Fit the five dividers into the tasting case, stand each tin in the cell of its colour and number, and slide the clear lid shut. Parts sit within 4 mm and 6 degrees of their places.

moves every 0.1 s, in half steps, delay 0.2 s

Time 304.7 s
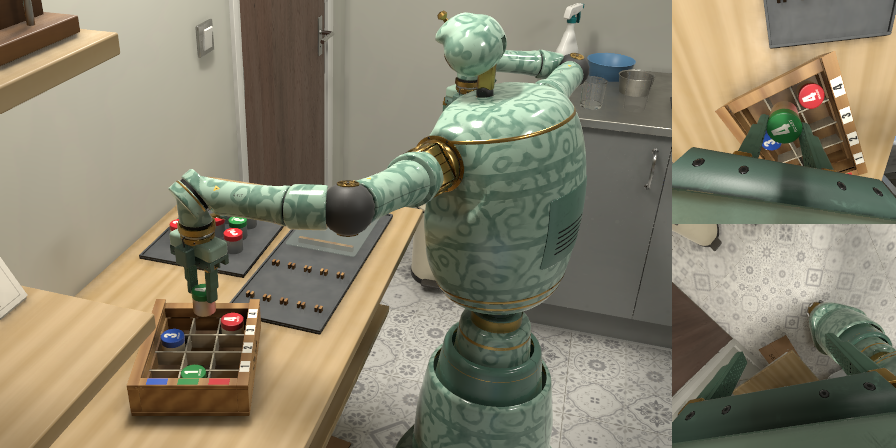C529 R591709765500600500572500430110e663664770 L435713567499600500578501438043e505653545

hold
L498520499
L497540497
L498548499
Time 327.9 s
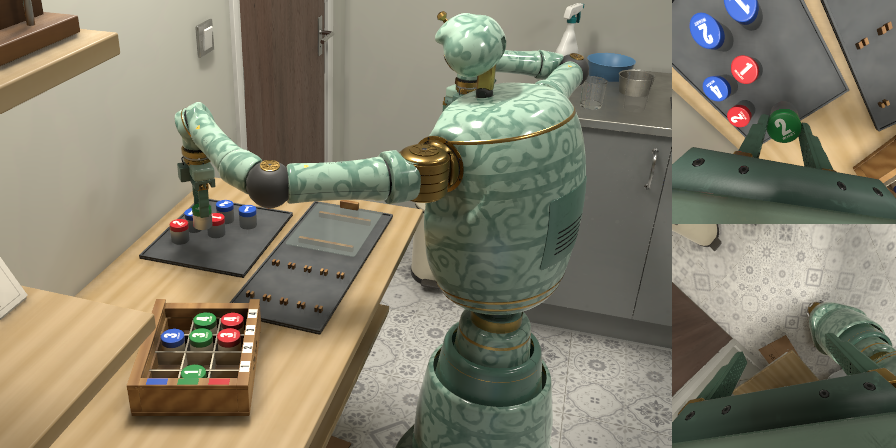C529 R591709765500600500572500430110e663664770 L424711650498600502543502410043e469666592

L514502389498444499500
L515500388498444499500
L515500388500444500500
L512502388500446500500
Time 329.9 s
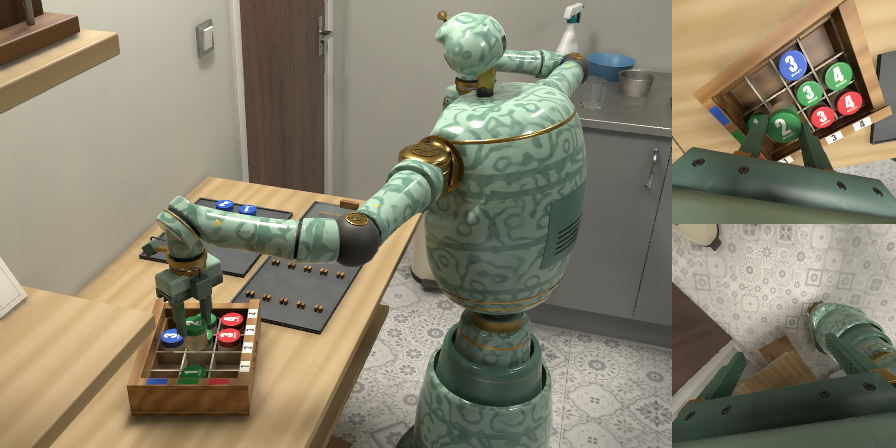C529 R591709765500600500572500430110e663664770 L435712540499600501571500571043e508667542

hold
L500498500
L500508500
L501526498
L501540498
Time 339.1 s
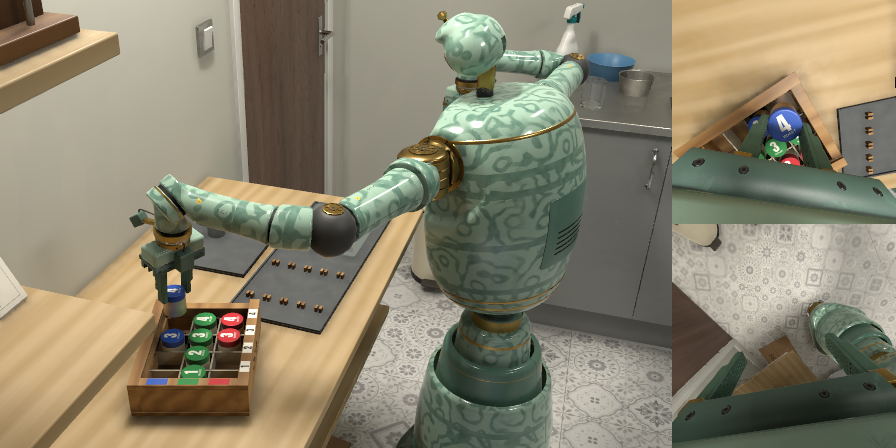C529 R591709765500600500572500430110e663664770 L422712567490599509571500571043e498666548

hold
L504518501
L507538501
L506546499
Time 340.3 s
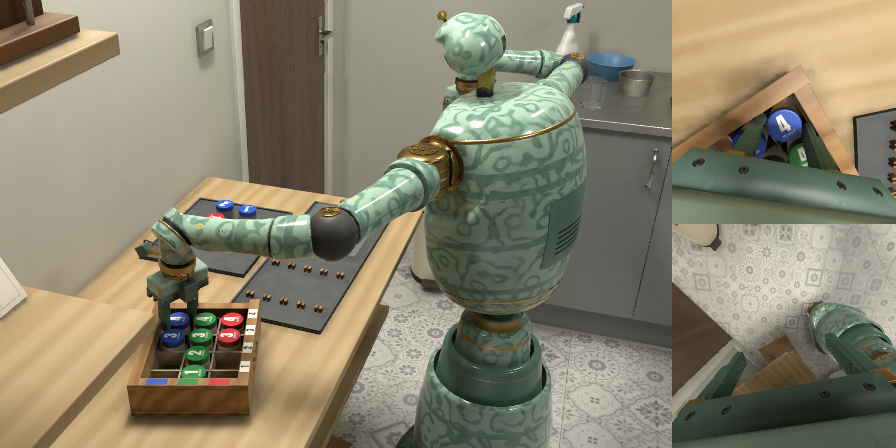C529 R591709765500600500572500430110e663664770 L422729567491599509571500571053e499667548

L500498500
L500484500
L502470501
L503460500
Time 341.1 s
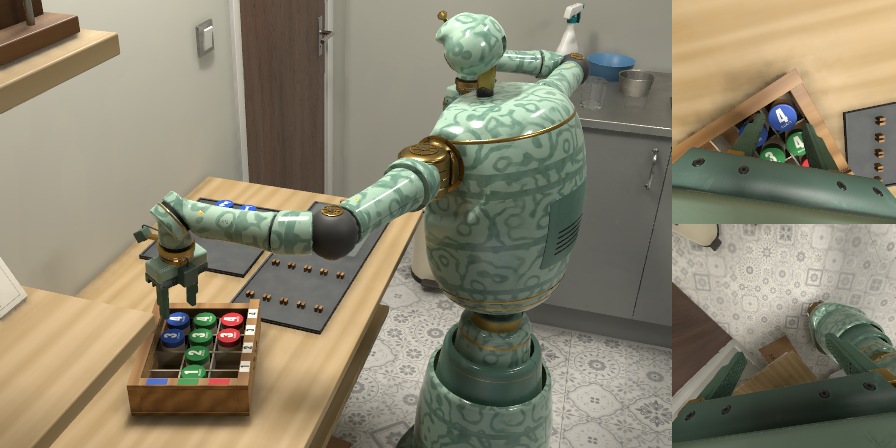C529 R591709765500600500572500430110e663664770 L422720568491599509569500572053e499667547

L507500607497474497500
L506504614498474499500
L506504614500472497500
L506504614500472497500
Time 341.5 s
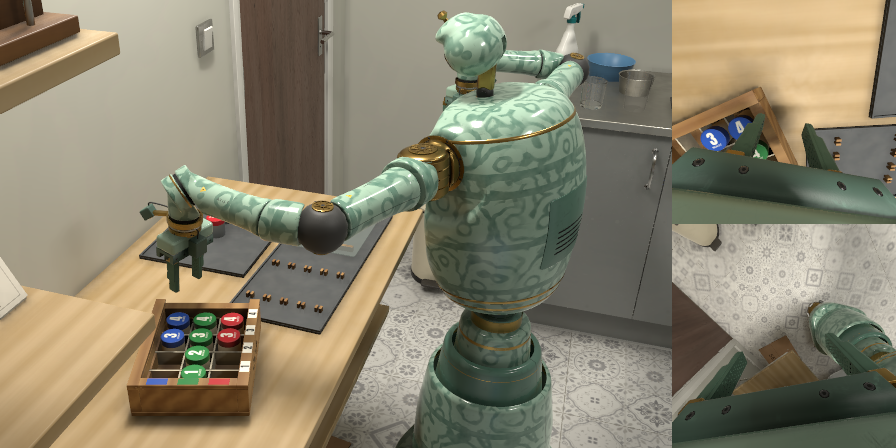C529 R591709765500600500572500430110e663664770 L424718590491599506557501582053e494666551

L506504614500472497500
L509504614498472496500e453500560
L507504613500472497500e451494568
L506502614500472497500
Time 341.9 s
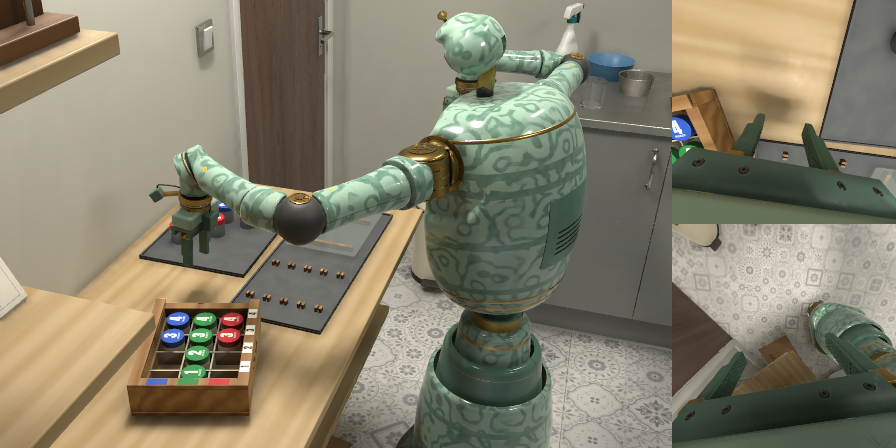C529 R591709765500600500572500430110e663664770 L426719615493600503538500593053e484668562

L506502614500472497500
L509504614500474497500
L509504614501474498500
L508502616501472498500
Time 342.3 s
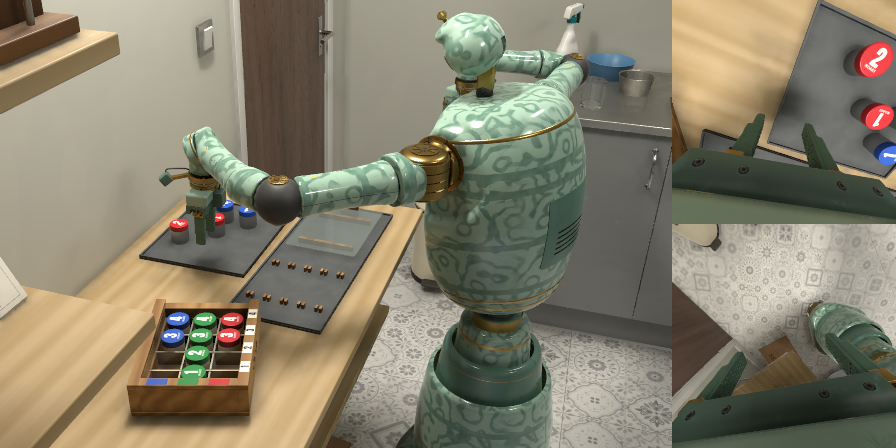C529 R591709765500600500572500430110e663664770 L427720641495600501517500598053e474667578

L508504616501472498500
L508504616501474498500
L507502613503474497500
L507502610503474497500
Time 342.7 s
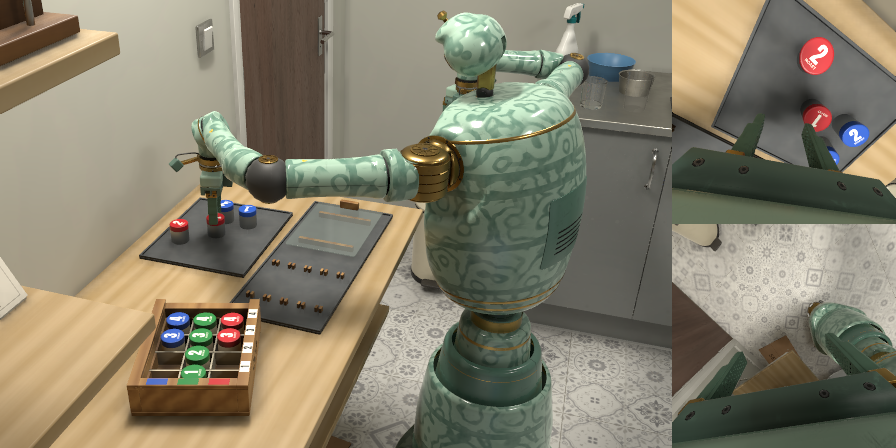C529 R591709765500600500572500430110e663664770 L430721666497600500496500600053e467666600

L506502602501476498500
L504502579502480501500
L503500552502486501500
L501500524
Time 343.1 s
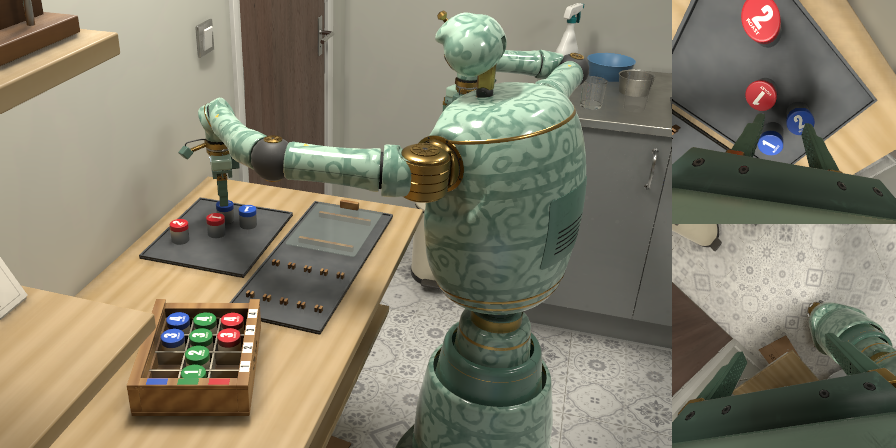C529 R591709765500600500572500430110e663664770 L432722690500600500478500597053e468666624

hold
hold
L501498498
L501500498
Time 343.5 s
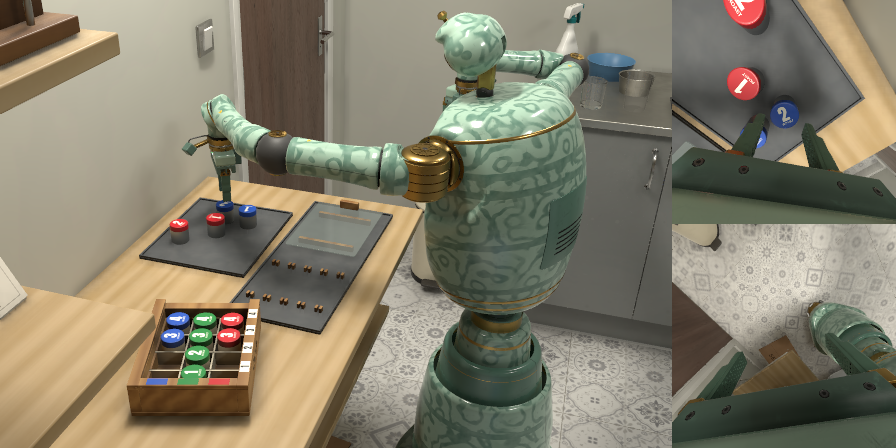C529 R591709765500600500572500430110e663664770 L432722695500600500473500596053e470666632

L498514499
L497528500
L499534502
L500532500
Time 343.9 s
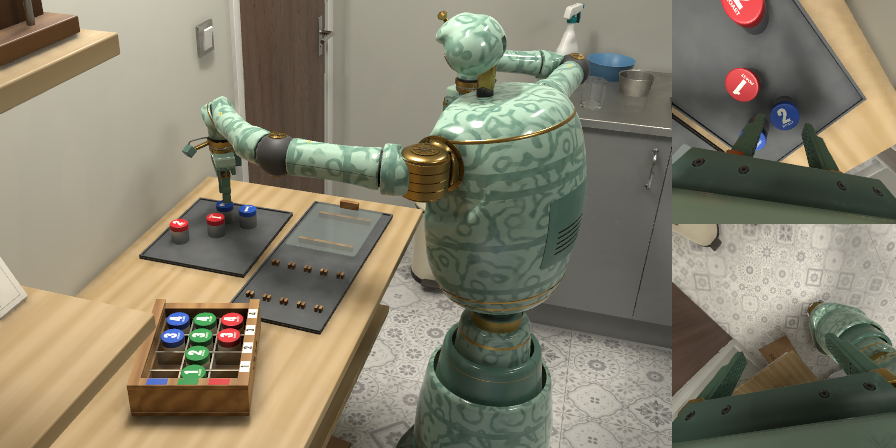C529 R591709765500600500572500430110e663664770 L432725695500600501473499596053e470667632

L501524498
L501512498500500500460
L501502498501500498460
L500500500500500500490
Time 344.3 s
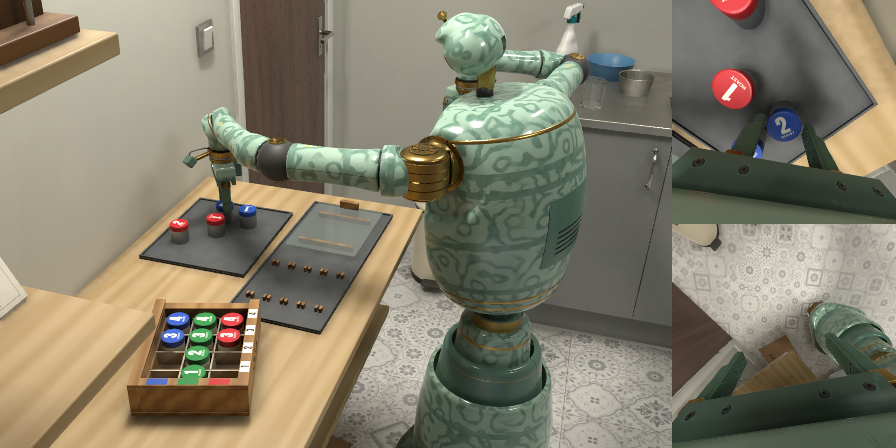C529 R591709765500600500572500430110e663664770 L431731695500600501474499596050e470670633

L500500500500500500490
L500498500502500501490
L500484500
L501466498
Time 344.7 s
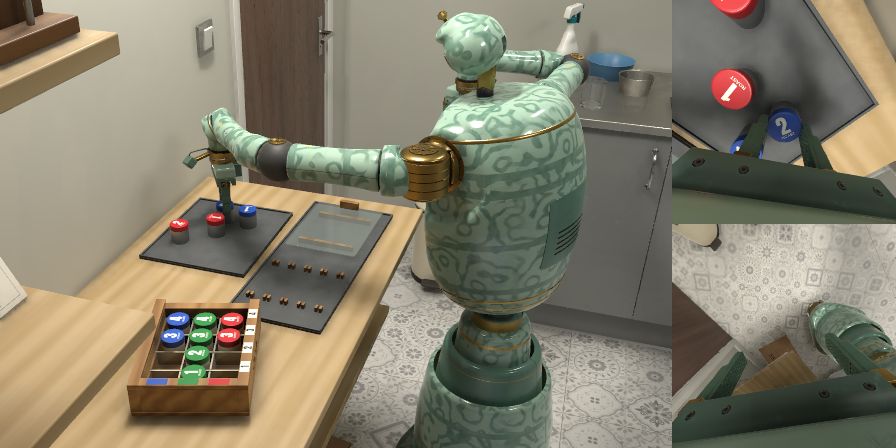C529 R591709765500600500572500430110e663664770 L431731695500600501474499596042e470671633

L501440498
L501422493498502499500
L500426466498506499500
L497442435500512500500
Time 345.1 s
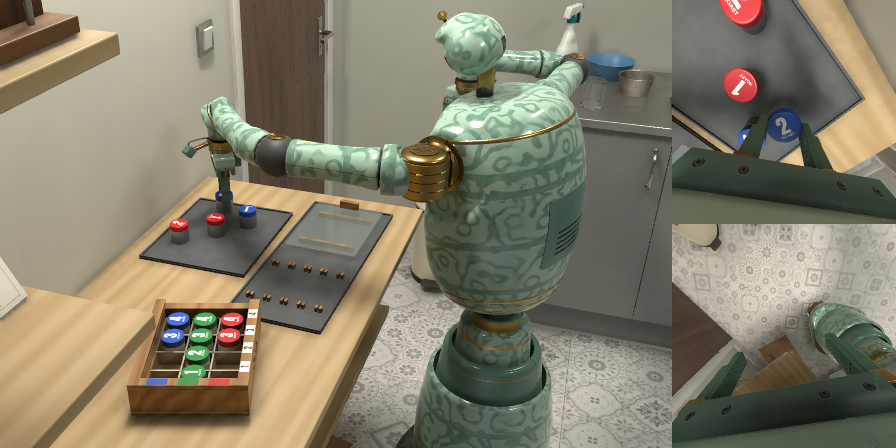C529 R591709765500600500572500430110e663664770 L431721695500600501474499596042e469667632

L494468401500516500500
L495490378500520497500e491494386
L495500371500522497500
L495502371498524499500
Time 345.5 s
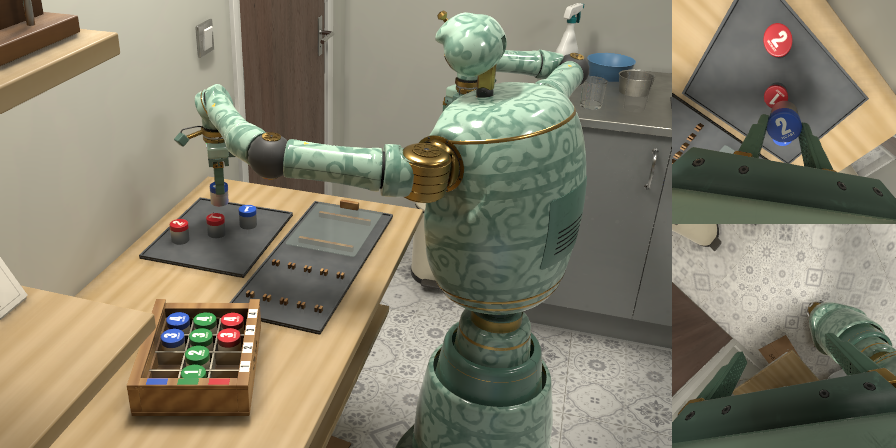C529 R591709765500600500572500430110e663664770 L430711678499600501483499599042e467661618

L497504370498524499500
L495502371498522499500
L495502368498522499500
L494502370498522499500
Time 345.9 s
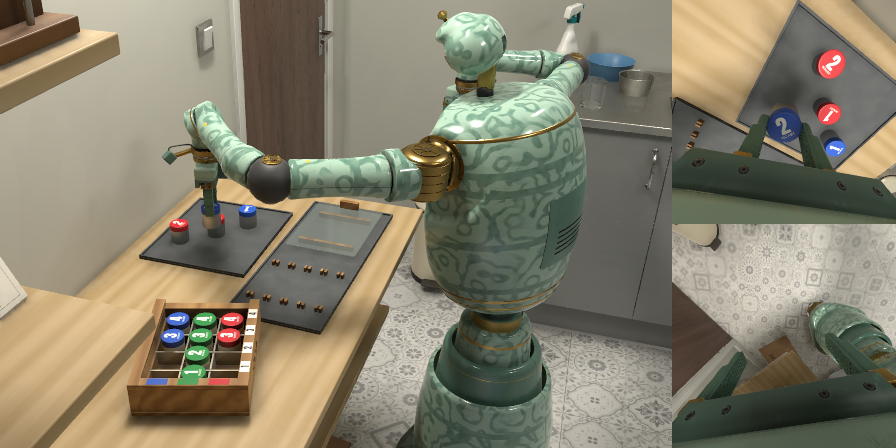C529 R591709765500600500572500430110e663664770 L429711650500600501501499600042e469663592

L494502370500522500500
L495502371500524500500
L495500371498524499500
L494500373498522499500
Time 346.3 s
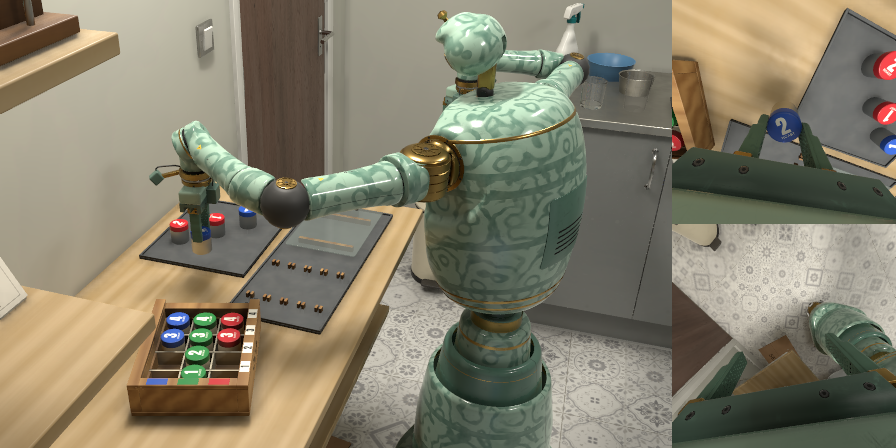C529 R591709765500600500572500430110e663664770 L427712625500600501516499599042e477665572

L496500374500522500500
L496500374500522500500
L494500373499522502500
L494500373499522502500
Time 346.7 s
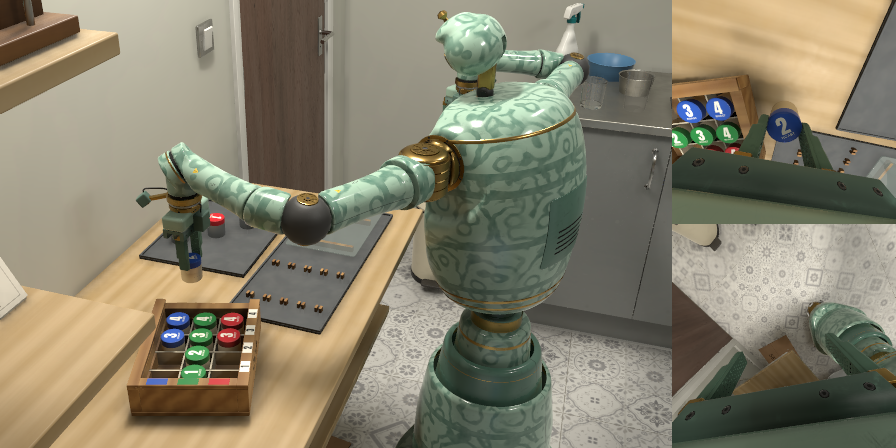C529 R591709765500600500572500430110e663664770 L425712594500600501535499594042e487666558

L494500373500522500500
L496500374500522500500
L496500377499522502500
L495500384499520502500
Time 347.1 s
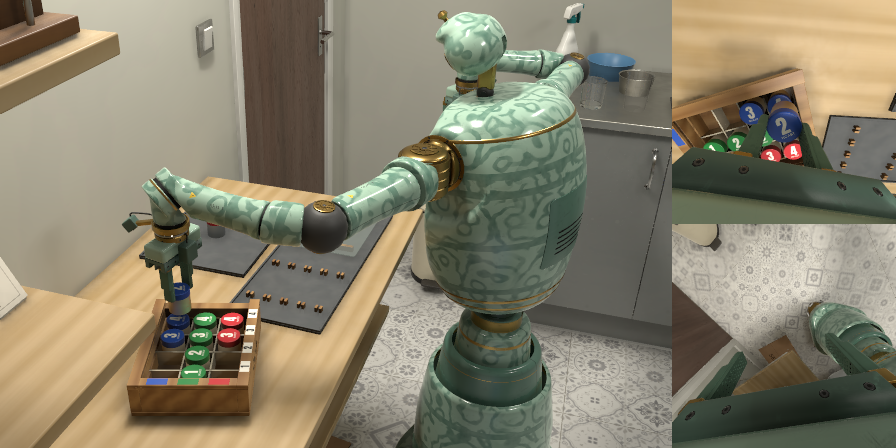C529 R591709765500600500572500430110e663664770 L423712565500600502550499586042e494666551

L496502411497516500500
L496500442497512500500
L497498472
hold
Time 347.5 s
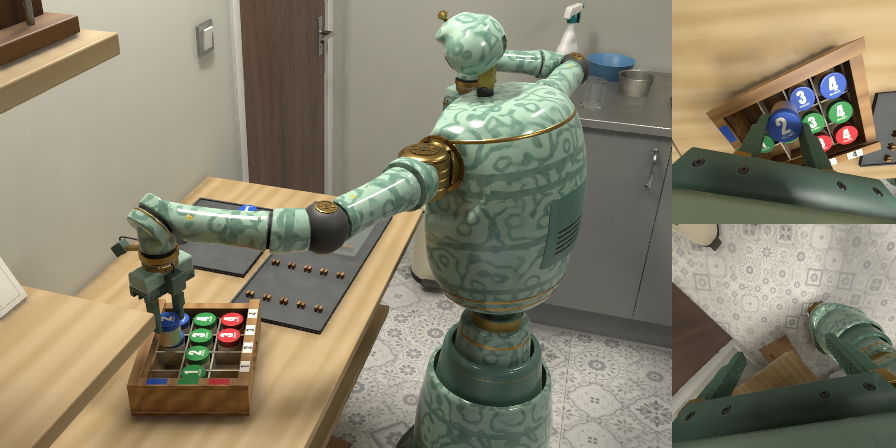C529 R591709765500600500572500430110e663664770 L422713543500600501562499579042e495666551

L500500500
hold
L500502500
L498516499
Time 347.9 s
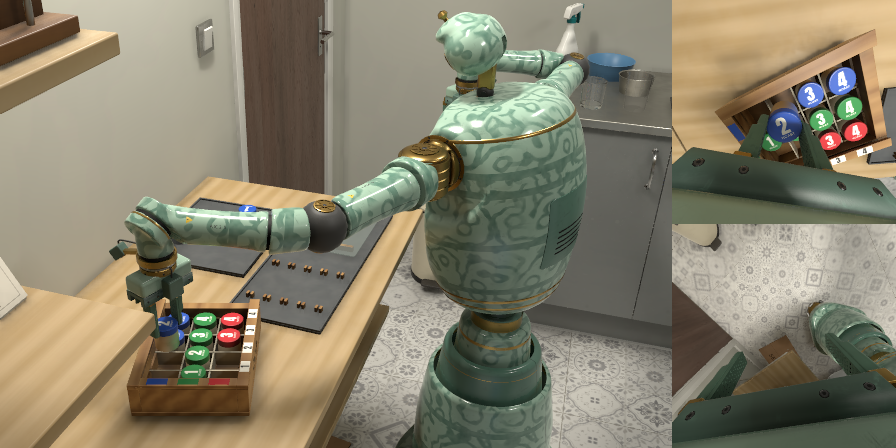C529 R591709765500600500572500430110e663664770 L422712540499600501563500578042e494666551

L498532499
L498544499
L500548500
L500546500
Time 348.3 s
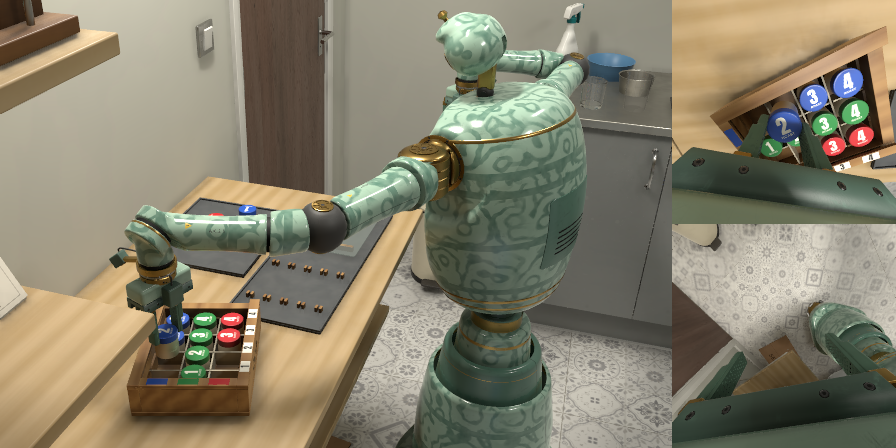C529 R591709765500600500572500430110e663664770 L422718540499600500563500578042e494666551

L501540498
L500528500
L500516500500500500510
L500506500500500500505
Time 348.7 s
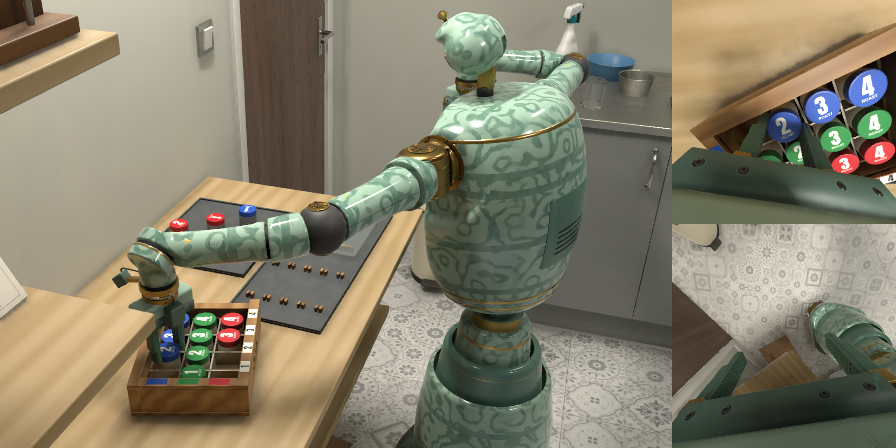C529 R591709765500600500572500430110e663664770 L422727540500600500563500578042e494667552

hold
L502486501
L502470501
L501458498
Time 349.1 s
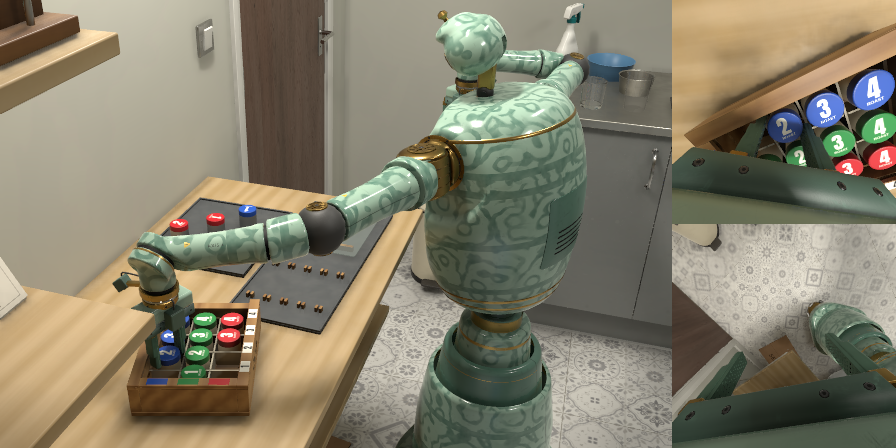C529 R591709765500600500572500430110e663664770 L422729540500600501563500578047e493667552

L500454503500500500505
L496462533502494501500
L492474566502486501500
L489486592502482501500
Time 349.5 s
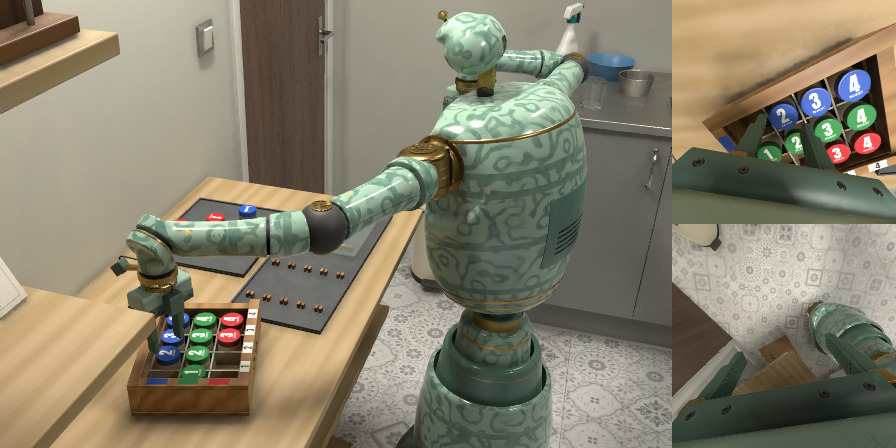C529 R591709765500600500572500430110e663664770 L422720541499600501562500578047e494666551

L484498609502480501500
L485504615502478501500
L484504617502476504500
L484504617502476504500
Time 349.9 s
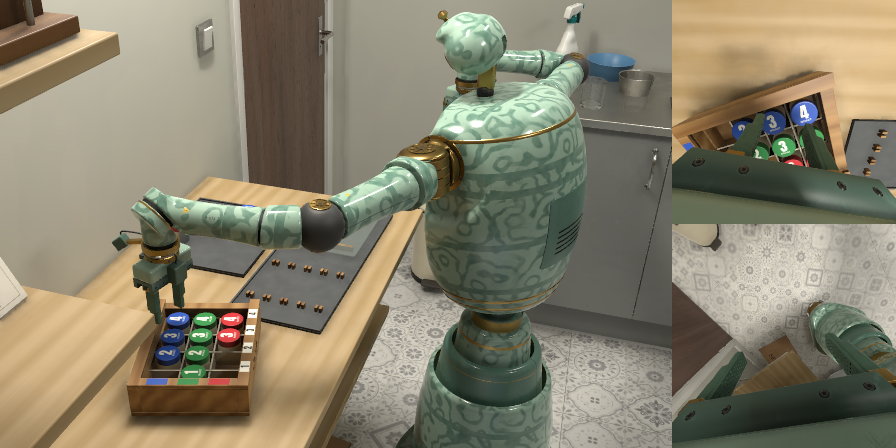C529 R591709765500600500572500430110e663664770 L419718563498600501551500586052e493666552

L485504615502478501500
L485504615503478503500
L484504617502476504500
L485502615502476504500e457498555
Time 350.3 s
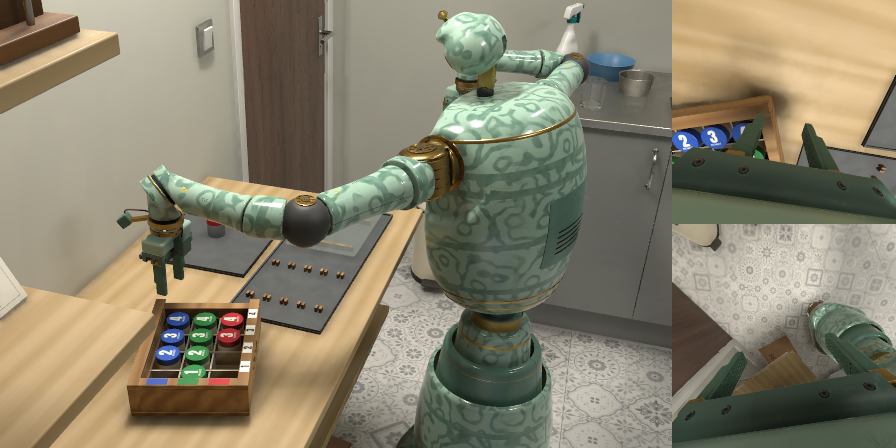C529 R591709765500600500572500430110e663664770 L416719589495600502535500594052e486667559

L485502615502478504500
L483502614502478504500
L485504615500478503500
L485504615500478503500
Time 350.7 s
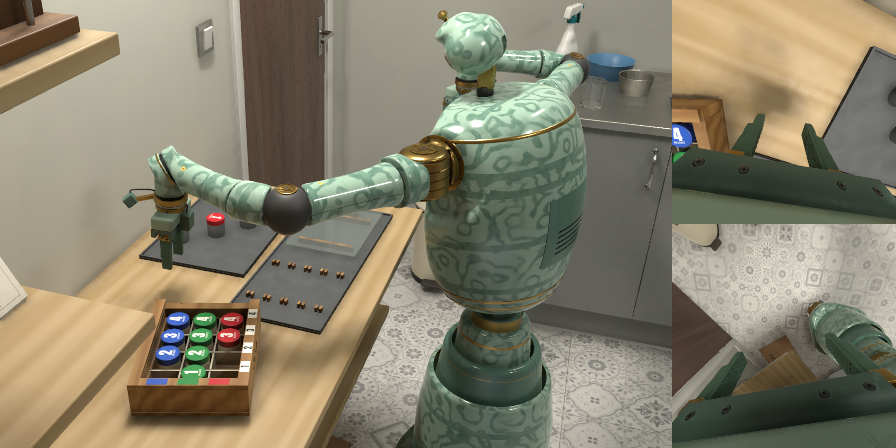C529 R591709765500600500572500430110e663663770 L412720615492600502517500598052e478667570

L485504615502476504500
L485502615502476504500
L485502615501478506500
L485502612501480506500
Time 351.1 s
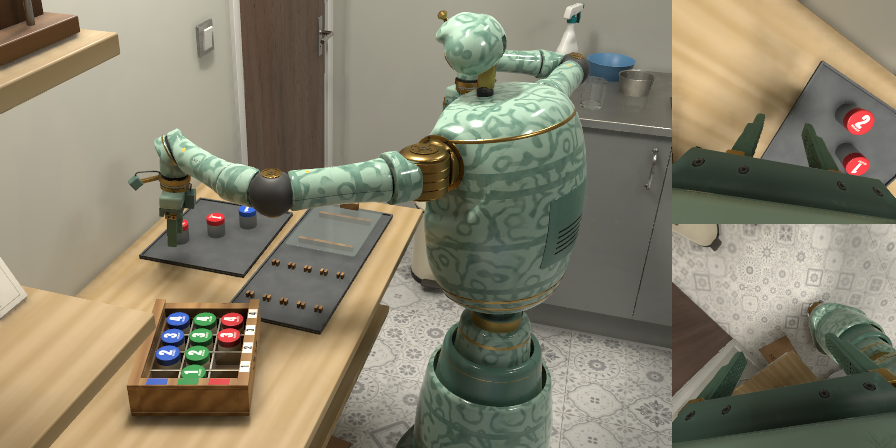C529 R591709765500600500572500430110e663663770 L410721637491600501502499600052e470668589

L485502602499480504500
L490500578500484503500
L493498552500490503500
L496498523
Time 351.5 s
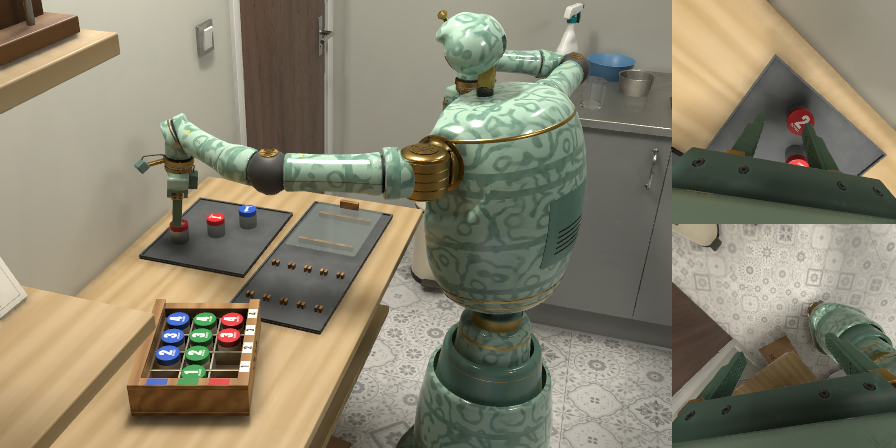C529 R591709765500600500572500430110e663663770 L406722664489599499484499599052e467668613

hold
L498500499502500501500
hold
hold
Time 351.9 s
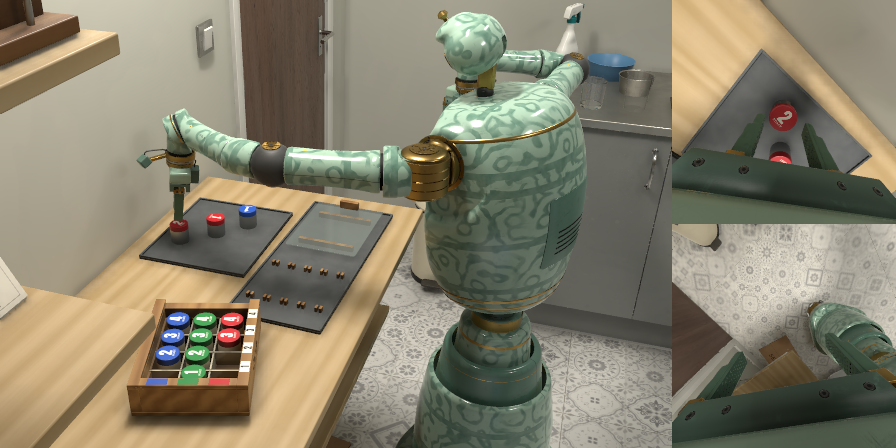C529 R591709765500600500572500430110e663663770 L406722669488599499481499598052e468668622

hold
hold
L500498497
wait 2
L501500498
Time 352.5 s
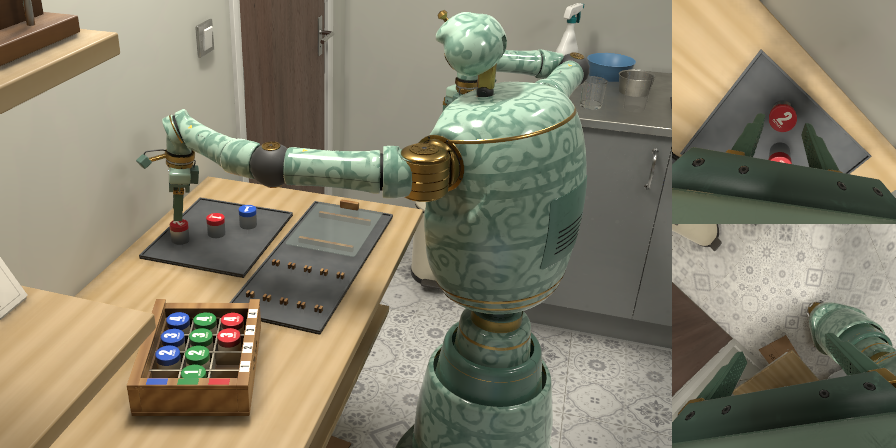C529 R591709765500600500572500430110e663663770 L406722669488599499481499598052e467668622

hold
hold
L498514499
L496530499
L497536500500502500500
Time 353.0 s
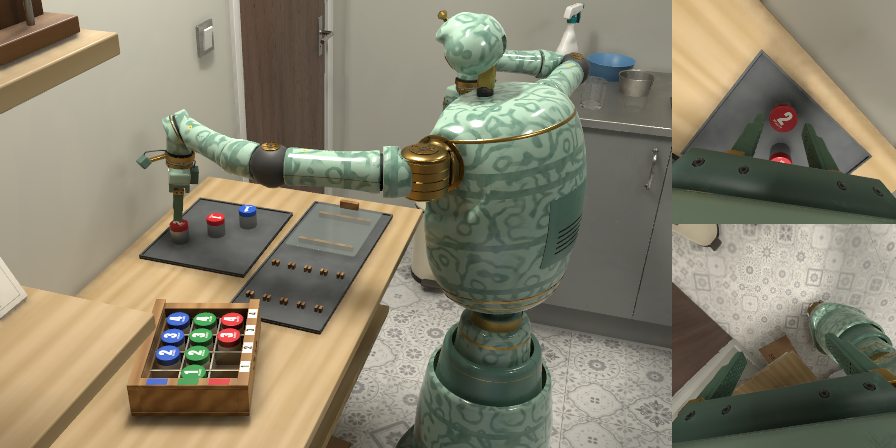C529 R591709765500600500572500430110e663663770 L406722669488599499481499598052e467668622

L500536500
L501524498
L501512498500500500460
L500502500500500500460
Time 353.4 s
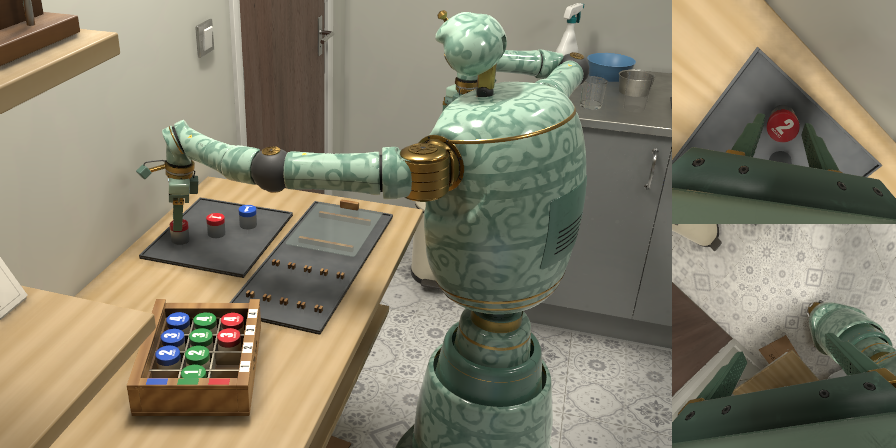C529 R591709765500600500572500430110e663663770 L405729669488599499481499598052e468672623

L502500501500500500460
L502500501500500500490
L500498500500500500490
L500484500500500500490
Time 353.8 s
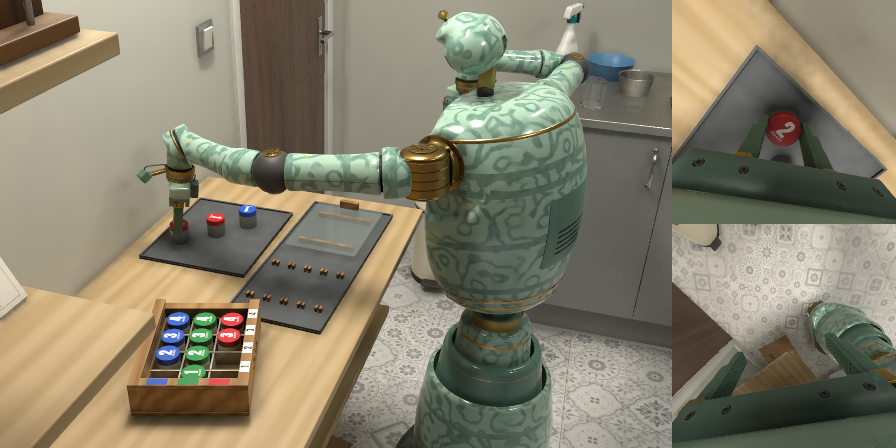C529 R591709765500600500572500430110e663663770 L405731668488599499481499598043e468673623

L500466500
L501440498e498466496
L505424494
L512426471500496500500
